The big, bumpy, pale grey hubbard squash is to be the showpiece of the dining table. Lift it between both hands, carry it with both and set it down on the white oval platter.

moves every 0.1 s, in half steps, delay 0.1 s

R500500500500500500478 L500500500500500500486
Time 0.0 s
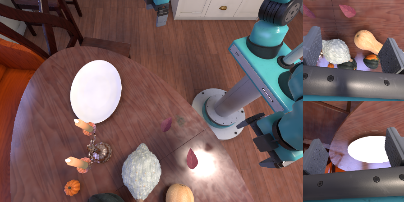C566 R510613396500600499537500407094 L574607269500600501537501407094

R496502491501496502500 L498500501502496504500
R489504474500490504500 L496502500503492507500
R479506453501480508500 L493506499508486514500
R471510430503472512500 L489508500512478521500
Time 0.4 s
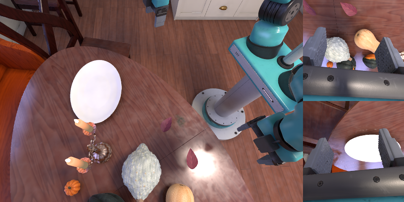C566 R507613390496600500544501410072 L573607270494600503542506410080

R466512410503464516500 L482512499514472527500
R460516397503458521500 L478516499517470532500
R459516389504454523500 L472520497515470533500
R463518387504452523500 L470524496515470533500
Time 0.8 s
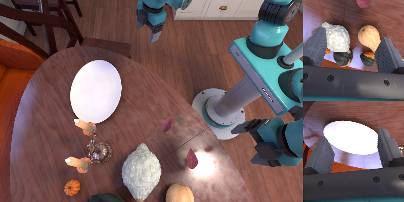C566 R499616369483598499568512427072 L569611269471595510558526422080

R464518391504452523500 L468528497514472531500
R467518397504452523500 L470530496511474530500
R469520398503452525500 L467534495509476531500
R474518402503454525500 L464534494507478530500
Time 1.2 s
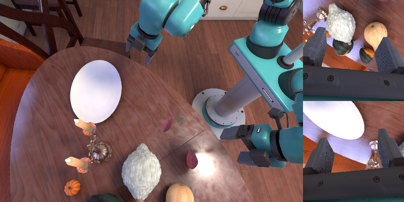C566 R492620346467594493586527456072 L561617268448585510563547438080

R474518404503454525500 L464538494506478528500
R477520410503454525500 L464540494506478528500
R478520411501452526500 L464542494506480528500
R479520415501452526500 L465540496505480526500
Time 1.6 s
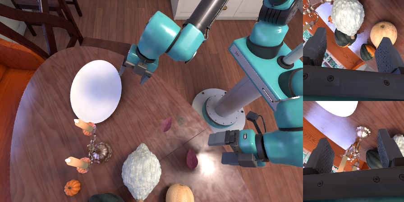C566 R486624326454587482589544488072 L554626267430571504561562451080

R481520419501454526500 L463542495505478526500
R483520422501454526500 L462544493503476527500
R484522426499454527500 L464546492504474529500
R486522430497454528500 L464546492506472528500
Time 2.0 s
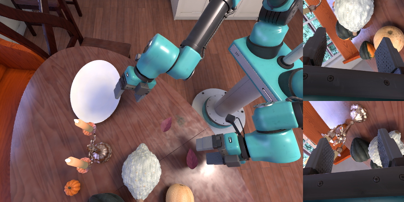C566 R483629308447578465578560518072 L545635265417556492555576464080

R488524433494454527500 L463544490506470528500
R487522438494454527500 L464542488506468528500
R488522444493456527500 L463544486509464529500
R490522449491458528500 L464544483509462531500
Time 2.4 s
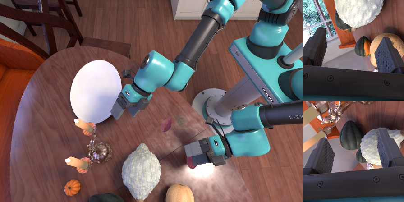C566 R480634294448566445554575538072 L538645263412539474544588481080

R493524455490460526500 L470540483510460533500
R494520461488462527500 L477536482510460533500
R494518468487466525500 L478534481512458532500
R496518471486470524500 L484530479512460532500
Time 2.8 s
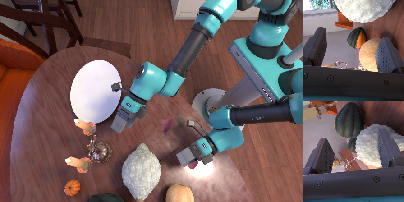C566 R479638286454551427526586544072 L532653259416521449524597500080

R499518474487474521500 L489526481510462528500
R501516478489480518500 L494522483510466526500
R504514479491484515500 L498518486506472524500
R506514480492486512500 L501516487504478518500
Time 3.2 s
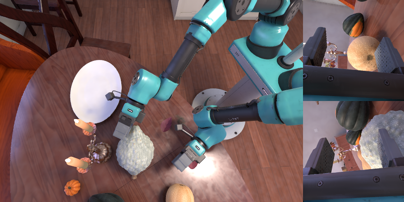C566 R479641280460538416506592539071 L530658255429509431503599510080

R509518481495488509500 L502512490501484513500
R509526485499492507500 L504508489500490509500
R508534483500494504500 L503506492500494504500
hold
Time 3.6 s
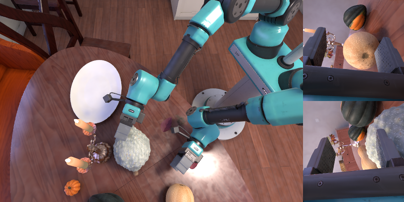C566 R480639279463533413496593536068 L531660253434505425495599511080

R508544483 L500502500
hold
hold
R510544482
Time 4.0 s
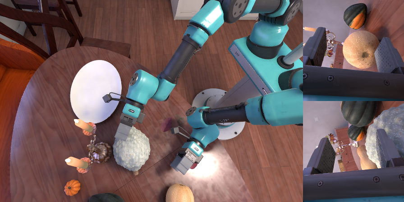C566 R480639279463533413496593537068 L531660253435505424495599511080

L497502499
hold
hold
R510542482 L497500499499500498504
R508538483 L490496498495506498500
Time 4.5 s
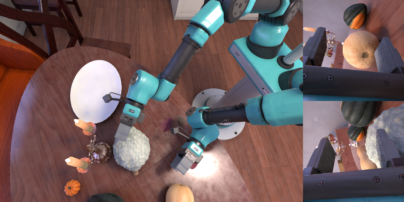C566 R480639279463533413496593537068 L531660253435505425495599511080

R507534486 L482490499489514496500
R506528489 L476488500484522494500
R506522493 L470484501481526493500
R505520496 L468486501481528493500
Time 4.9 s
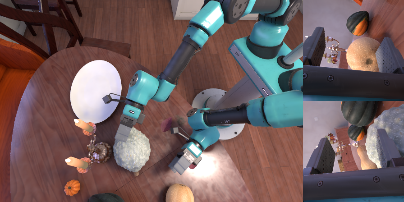C566 R480639278464533413496593537069 L527658253426501433499600502084

R503520497 L468486501481528493500
R503520497 L468486501479528492500
L466486502479528492500
R505518496 L467490500479528492500
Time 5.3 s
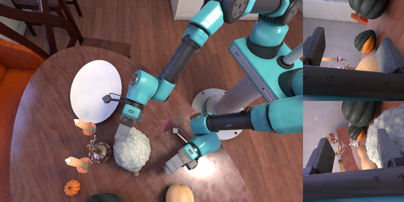C566 R480639279464533413496593536070 L520655253414496450504599486084

L467492500480528494500
L470494501482526495500
L474496501484522494500
L478498501489518494500
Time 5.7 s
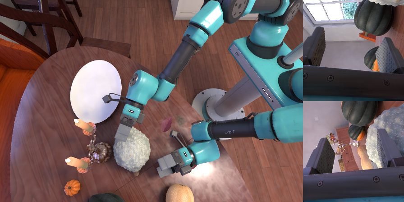C566 R480639279464533413496593536070 L513653253405495468504596471084

R503518497 L485498500491512495500
L493500499495506498500
L498500501
hold
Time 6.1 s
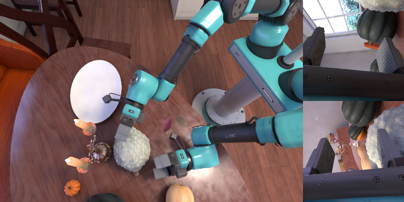C566 R480639279464533413496593536070 L510653253403496476504594465084

hold
L488506492
L475512487
L460522485497500499500
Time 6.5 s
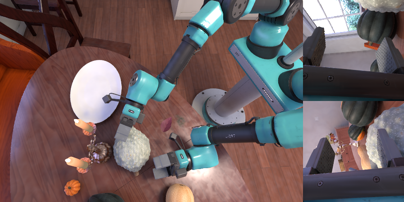C566 R480639279464533413496593536070 L508653252403496476504594465084

L451528485496500500500
L454530490
L461526496
L470520502
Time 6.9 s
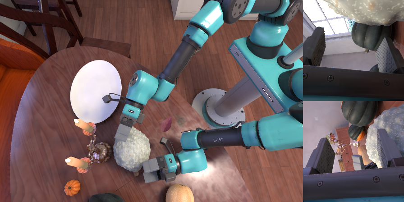C566 R480639279464533413496593536070 L499659250403495476504593463084

L480518505
L490518507
L496518506
L497512503
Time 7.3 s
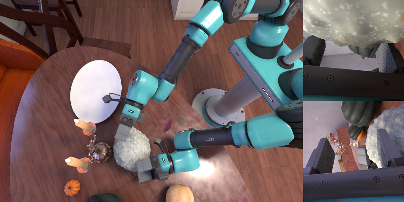C566 R480639279464533413496593536070 L495662251403495476504593464085

hold
hold
L500510504
hold
R502506499 L500512504
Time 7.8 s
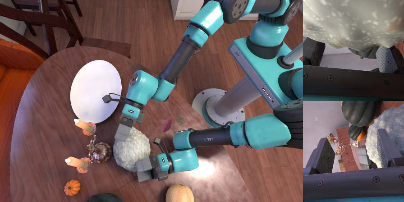C566 R480639279464533413496593536070 L495663251403494475503593465085

R501492502502500495505 L499512503
R504482514 L501512502
R507474530498502496500
R513478549493506494500
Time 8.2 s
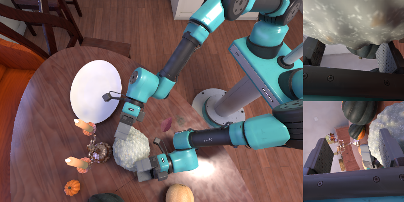C566 R480636282464534413499593537075 L495664251403495476504593464084

R519488562489508490500
R516512565483512486500
R512536560478516481500
R506556548478518479500
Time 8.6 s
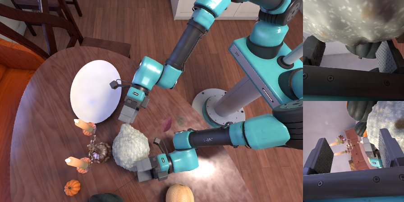C566 R484638295460526412511596524075 L495664251403495475504593464084

R499562538478518481500
R493576529478516481500
R489582525478516481500
R489578518485512485500
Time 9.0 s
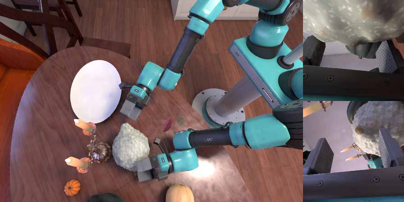C566 R483653302452518414527596505075 L495664251403495475504593464084

R490570518489508490500
R495554513
R497538508499502498500
R498520505
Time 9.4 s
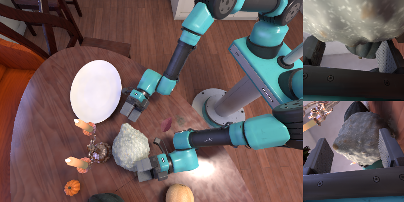C566 R481666305449516415531595499075 L495664251403495475504593464084

hold
hold
hold
R493504490499502498491
R485510481500502496500
